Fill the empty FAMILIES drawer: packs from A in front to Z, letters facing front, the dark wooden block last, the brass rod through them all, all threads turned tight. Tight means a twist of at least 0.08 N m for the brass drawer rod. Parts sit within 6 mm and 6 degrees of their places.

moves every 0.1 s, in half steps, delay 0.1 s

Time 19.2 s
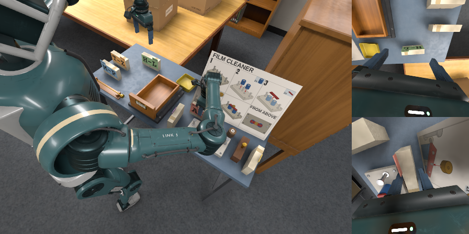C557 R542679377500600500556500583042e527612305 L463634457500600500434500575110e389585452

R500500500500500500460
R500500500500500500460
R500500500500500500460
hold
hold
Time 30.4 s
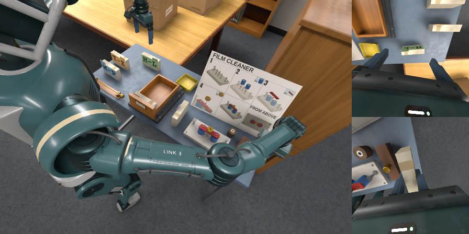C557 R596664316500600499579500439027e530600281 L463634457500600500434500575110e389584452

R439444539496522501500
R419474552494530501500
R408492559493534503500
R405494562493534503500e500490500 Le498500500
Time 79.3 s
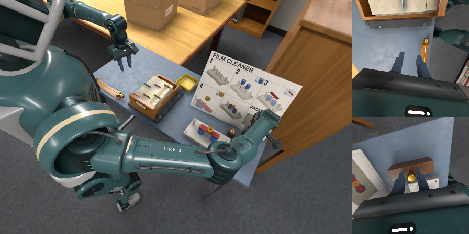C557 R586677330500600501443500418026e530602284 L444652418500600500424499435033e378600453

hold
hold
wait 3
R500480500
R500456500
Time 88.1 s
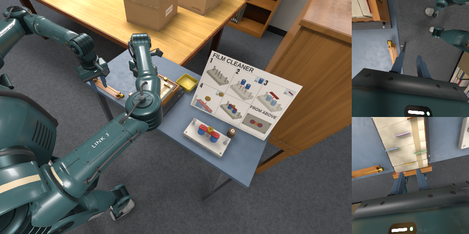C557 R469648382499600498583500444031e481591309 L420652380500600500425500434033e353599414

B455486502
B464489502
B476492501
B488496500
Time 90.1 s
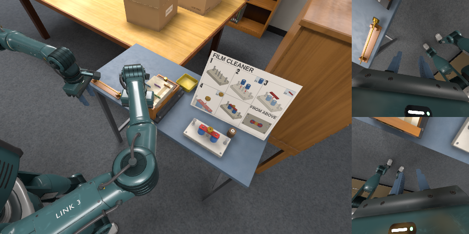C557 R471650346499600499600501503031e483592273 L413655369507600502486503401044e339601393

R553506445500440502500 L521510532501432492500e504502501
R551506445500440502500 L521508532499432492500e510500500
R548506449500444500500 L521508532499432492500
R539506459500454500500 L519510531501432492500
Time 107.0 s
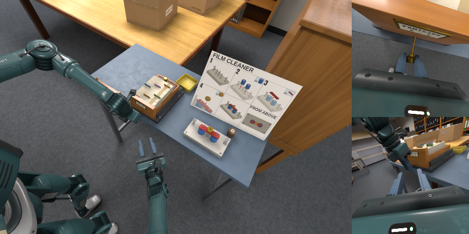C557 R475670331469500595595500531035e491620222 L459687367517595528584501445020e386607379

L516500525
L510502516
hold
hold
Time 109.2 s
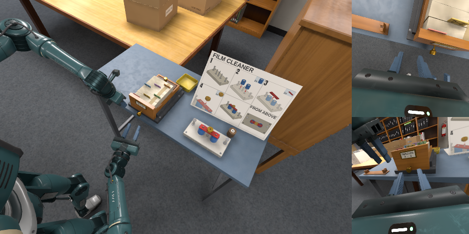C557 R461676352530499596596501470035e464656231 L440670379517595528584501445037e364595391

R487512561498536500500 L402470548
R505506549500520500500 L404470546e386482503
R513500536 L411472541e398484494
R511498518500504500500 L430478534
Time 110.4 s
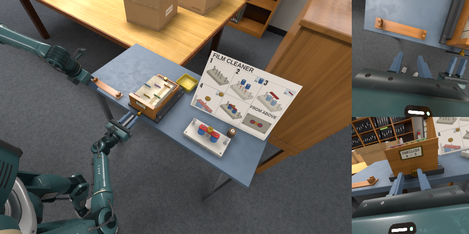C557 R459679367556500583583496444035e448661252 L408659394517595527584501445037e326590392

R514510502461500439500
R517508505454502428500
R517508509453502426500
R516504515452500428500
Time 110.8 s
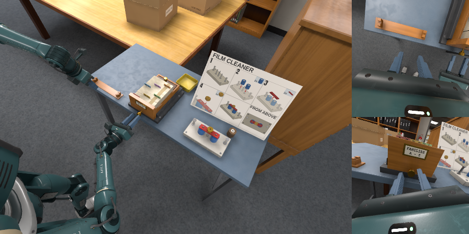C557 R462681368556500583571450451035e451659253 L408659394517595527584501446037e327590392

R516502517456498433500
R512500516467498448500
R506500511479500466464
R501500504488500484500
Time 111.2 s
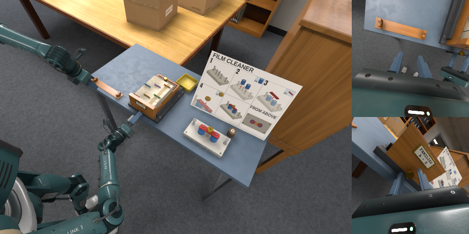C557 R465682371556500583538411474035e453657258 L408659394517595527584501446037e327590392

hold
R500500500500500500500
hold
hold
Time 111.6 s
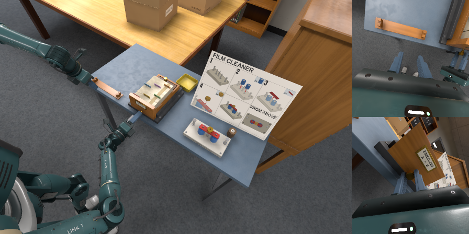C557 R465682372556500583532408479020e453656258 L408659394517595527584501445037e327590392

R502500500
R505500505
R507500509
R508500511
R507500509505500507500
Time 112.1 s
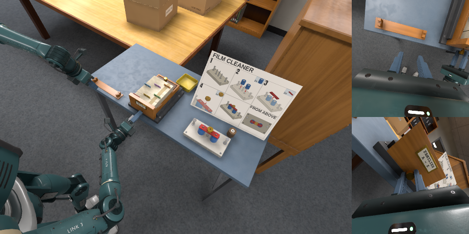C557 R466682373556500583532408478020e453656259 L408659394517595527584501446037e327590392

R505500505525500538500
R504500503547500574500e494508497
R504500503558502594500
R504500503562502598500
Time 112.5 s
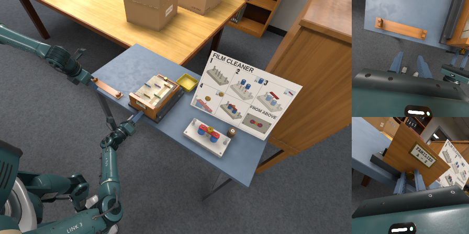C557 R466682373556499583560431459020e452656260 L408660394517595527584501446037e327590392

R504498503562500598500
R504498503562500596500
R504498503562500596500
R504498503564502597500
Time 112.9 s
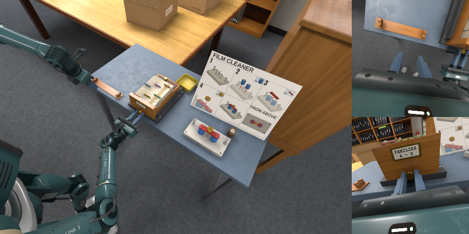C557 R466682374556500583582508444020e448659258 L408659394517595527584501445037e326591392

R504498501564502597500
R504498501562502598500
R504498501562502598500e492504497
R504498501564502597500
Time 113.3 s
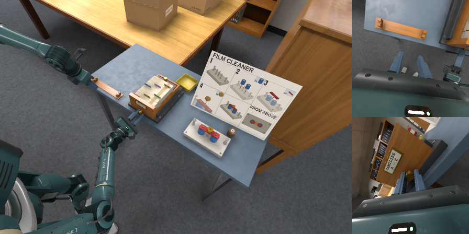C557 R466682374556500583550580466020e445661257 L408659394517595527584501446037e326591392

R504498501562502596500
R504498501562502598500
R504500501562502598500
R504500501562502598500
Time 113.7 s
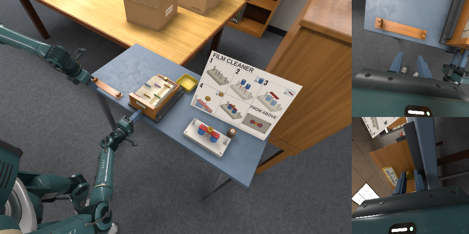C557 R466682374556500583485598511020e443662256 L408659394517595527584501446037e326591392

R504500501562502598500
R504500501562502598500
R502500500562500598500
R502500500562500596500
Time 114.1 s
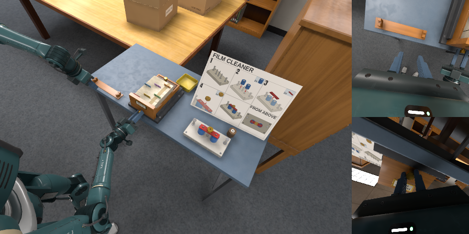C557 R467682374557500582430552549020e440663256 L408659394517595527584501446037e326591392

R502500500562500596500
R502500500562500596500
R502500502562500598500
R502500502557500590500
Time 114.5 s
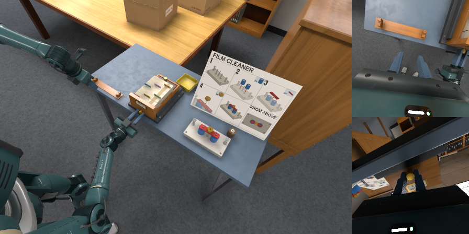C557 R467682374557500582421471554020e438664256 L408659394517595527584501445037e326591392

R500500502536500556500
R500500502513500522500
hold
hold
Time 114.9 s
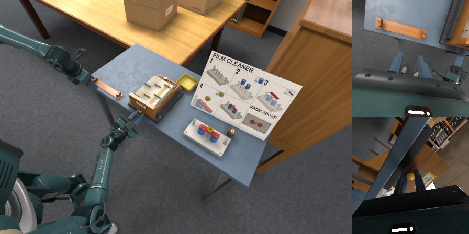C557 R467682373557500582437435543020e437664255 L408659394517595527584501445037e326591392

R500500502500500500510
hold
hold
hold
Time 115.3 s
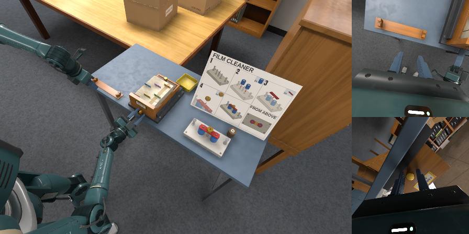C557 R467682374557500582437435543030e437664256 L408660394517595527584501446037e326591392

R500500500495500493500
R500502500474500460500
R500500500453500426500e512496502
R500500500441500408500
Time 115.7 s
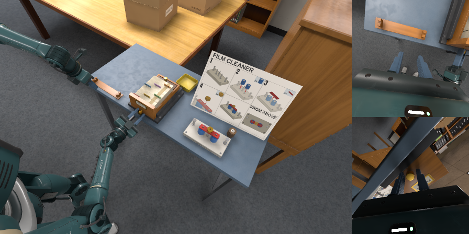C557 R467682374557500582427454550030e437664256 L408659394517595527584501446037e326591392

R500500500438498405500
R500502498436500403500
R500500500438500404500
R500500500438500404500
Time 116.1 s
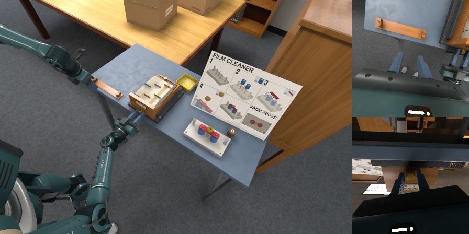C557 R467682374557500582423535553030e440663256 L408659394517595527584501445037e326591392

R502500500438500404500
R500500500438498405500
R500500500438500405500
R500500500438500404500e516492504
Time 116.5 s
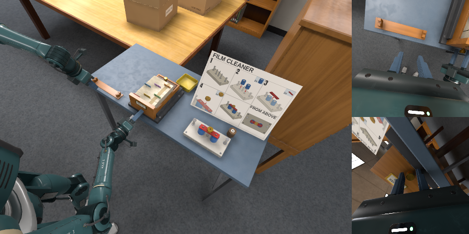C557 R467682374556500583469593521030e441663256 L408659394517595527584501446037e326591392

R500500500438500404500
R502500498438500405500
R500500500438498405500
R500500500438498404500
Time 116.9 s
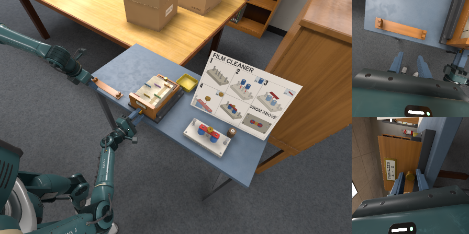C557 R467682374557500582536590475030e444661257 L408659394517595527584501446037e326591392

R500500500438500404500
R500500500438500404500
R500500500438498405500
R502500498438498405500e521488507
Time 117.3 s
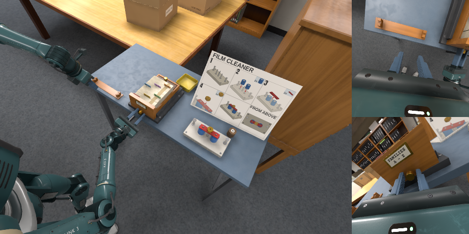C557 R467682374557500582579527446030e447660258 L408660394517595527584501446037e326591392

R502500500438500404500
R500502500438500404500
R498500500438498404500
R500500500438498404500
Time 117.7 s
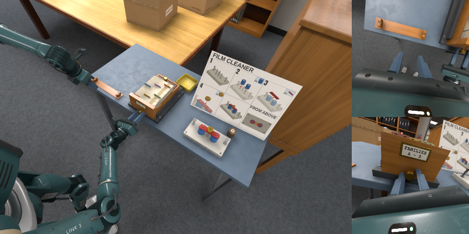C557 R467682374557500582570447452030e450658259 L408660394517595527584501446037e326590392

R502500500443500410500
R500500500464500444500
hold
R500500500496500497500
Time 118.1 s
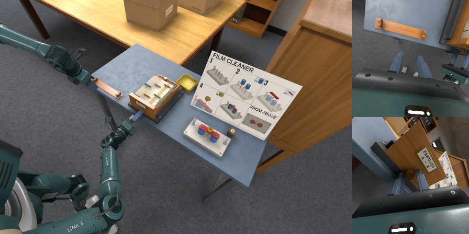C557 R467682374557500582532408478030e453656260 L408660394517595527584501446037e327590392

R500500500500500500469
hold
hold
hold
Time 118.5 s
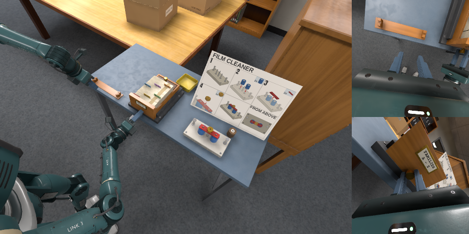C557 R467682374557500582531408478021e453656260 L408660394517595527584501445037e326590392

R500500500503500507500
R500500500524500540500
R500500500549500574500
R500498500561500592500
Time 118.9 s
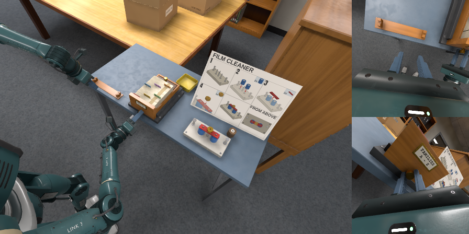C557 R467682374556500583548419467020e452656260 L408660394517595527584501445037e326590392

R500498500562500596500
R500498500560500596500
R500496500562500596500e493508495
R500496500562500596500
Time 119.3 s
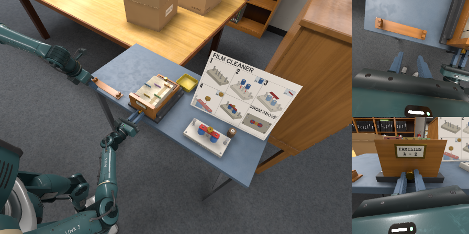C557 R467682374556500583582488444020e448659258 L408660394517595527584501446037e326590392

R502496498562500596500
R502496498562502595500
R502496498562502595500
R502496498562502596500
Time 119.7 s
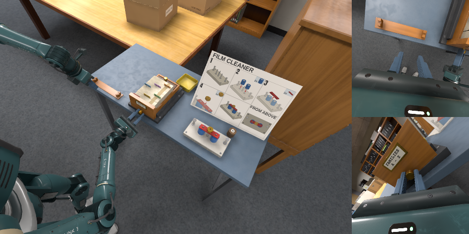C557 R466682374556500583562566458020e446661257 L408660394517595527584501446037e326591392

R502496498562502596500
R505498497562504596500
R505498497562504596500
R505498497560502596500
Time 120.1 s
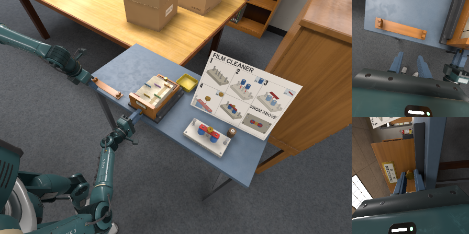C557 R466682374556500583501600500020e443662257 L408660394517595527584501446037e326591392

R505500497560502596500
R505500497560502596500e494502499
R503502496560502596500
R502502498560502598500
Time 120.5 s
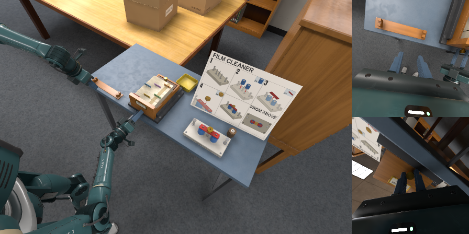C557 R467681374556499583440568541020e441663256 L408659394517595527584501446037e326591392

R502502498560500598500
R502502498562500596500
R500504498562500596500
R500504500560500596500
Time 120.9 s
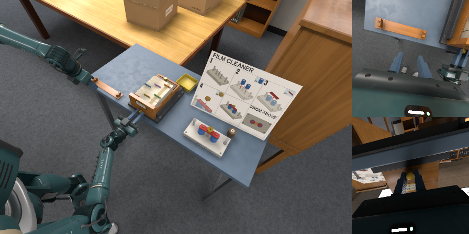C557 R467681374557499582418491556020e439663256 L408660394517595527584501445037e327591392

R500504500555500589500
R498502500536500558500
hold
hold
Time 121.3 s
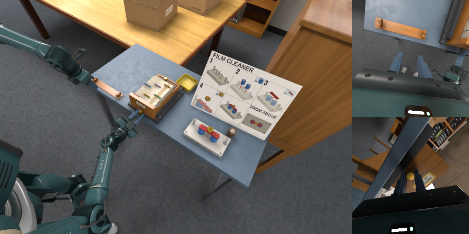C557 R467682374557500582437435543020e438664256 L408660394517595527584501445037e327591392

hold
R498502502500500500511
hold
hold
hold
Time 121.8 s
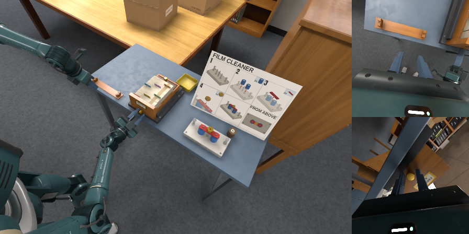C557 R467682374557500582437435543031e437664256 L408660394517595527584501446037e326591392

R500500500485500479500
R500500500462500442500
R500500498444500415500
R500500498438500405500
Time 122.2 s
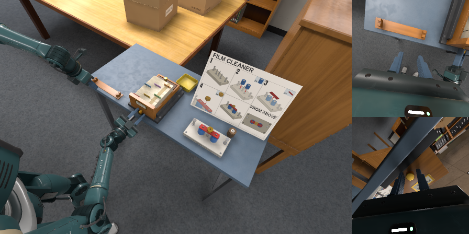C557 R467682374557500582427454550031e438664256 L408659394517595527584501446037e326591392

R500500500438498404500e514496500
R502500500438498404500
R502500500438500404500
R498500500438500405500
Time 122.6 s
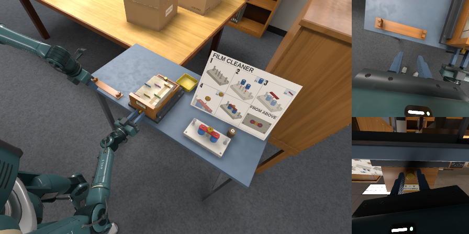C557 R467682374556500583423535553031e440663256 L408660394517595527584501446037e326591392

R500500500438500405500
R502500500438500404500
R500500500438500404500e516492504
R500500500438498404500
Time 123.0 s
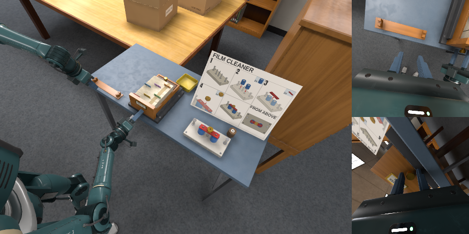C557 R467682374557500582469593521031e441663256 L408659394517595527584501446037e326591392

R500500500438498404500
R502500500438500404500
R500500500440500406500
R500500500438500405500
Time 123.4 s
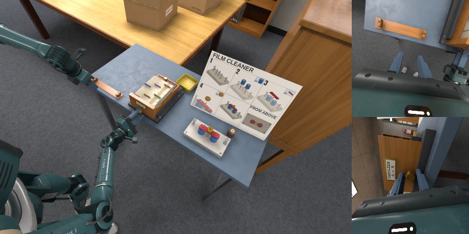C557 R467682374557500583537590475031e444661257 L408659394517595527584501446037e326590392

R500500498438500404500
R500500500438498404500
R500502500438498405500
R500500500438500405500e519488507
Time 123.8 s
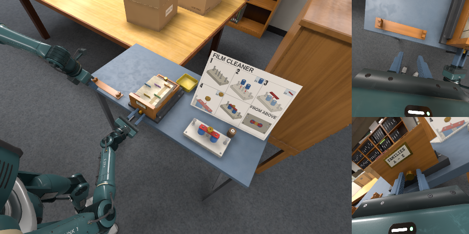C557 R467682374556500583579527446031e447660257 L408660394517595527584501446037e326590392

R500500500438500404500
R502500500438498404500
R502500500438498404500
R500500500438500404500
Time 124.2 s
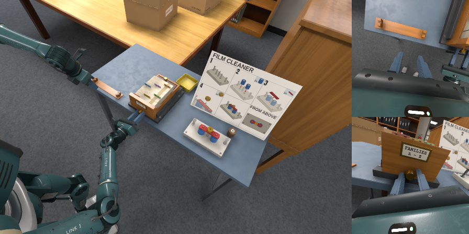C557 R467682374556500583570447452031e450658259 L408660394517595527584501446037e326590392

R500500500453500426500
R500500500475500464500
hold
hold
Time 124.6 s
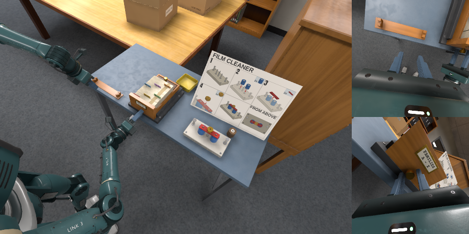C557 R467682374557500582532408478031e453656260 L408660394517595527584501445037e326590392

R500500500500500500468
hold
hold
hold
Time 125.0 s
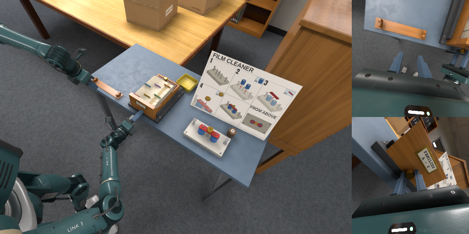C557 R467682374557500582531407479021e453656260 L408659394517595527584501445037e326590392

R500500500515500521500
R498500500540500559500
R498498500556500585500
R498498500560500594500
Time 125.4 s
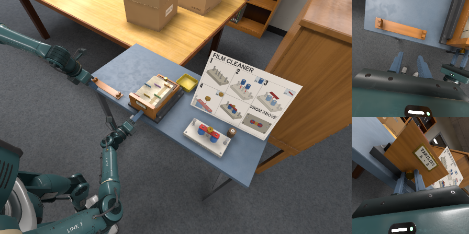C557 R467682374557500582548419467020e452657260 L408660394517595527584501446037e326590392

R498498500562500596500
R500496500562500596500
R500496500562500596500
R500496498562502596500e493506495
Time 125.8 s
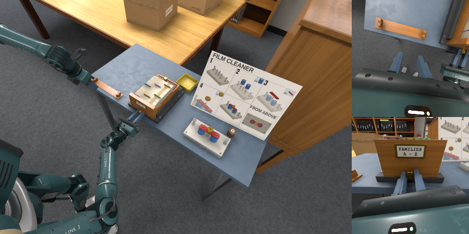C557 R467682374556500583582487444020e448659258 L408660394517595527584501446037e326590392

R500496498564502597500
R502496498564502597500
R502496498562502596500
R503496496562502596500
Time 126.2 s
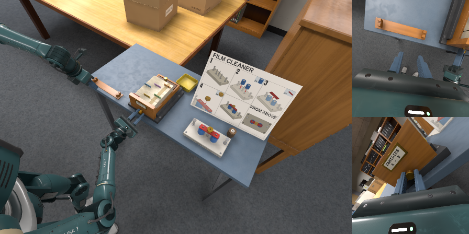C557 R466682374556500583562566458020e446661257 L408660394517595527584501446037e326591392

R503496496562502596500
R505498497562504596500
R505498497560504596500
R505500497560502596500
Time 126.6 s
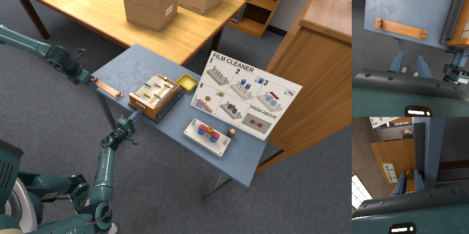C557 R466682374556500583501600499020e443662257 L408660394517595527584501446037e326591392

R505500497562502596500
R503500496560502598500
R503502496560502598500
R502502498560502598500
